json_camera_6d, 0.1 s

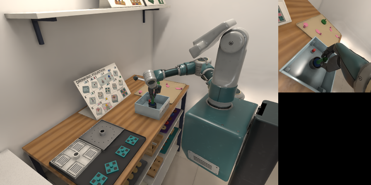R 94 32 1130, 2 87 48, 39 -45 80, 12, tips 15 33 124, 23 60 124, 5 60 124, -10 43 56, -22 42 51. Base. Camera 1565, -3 -88 -48
{"arm": {"position": [0.094, 0.032, 1.130], "rotation": [-0.919, -0.172, 0.354, 0.393, -0.453, 0.800], "gripper": 0.012, "thumb": [0.015, 0.033, 0.124], "index": [0.023, 0.060, 0.124], "middle": [0.005, 0.060, 0.124], "ring": [-0.010, 0.043, 0.056], "little": [-0.022, 0.042, 0.051]}, "base": [0.000, 0.000, 0.000]}

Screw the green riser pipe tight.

{"arm": {"position": [0.094, 0.032, 1.130], "rotation": [-0.843, -0.235, 0.483, 0.537, -0.421, 0.731], "gripper": 0.000, "thumb": [0.017, 0.049, 0.118], "index": [0.022, 0.053, 0.122], "middle": [0.006, 0.054, 0.121], "ring": [-0.010, 0.043, 0.056], "little": [-0.021, 0.041, 0.051]}, "base": [0.000, 0.000, 0.000]}
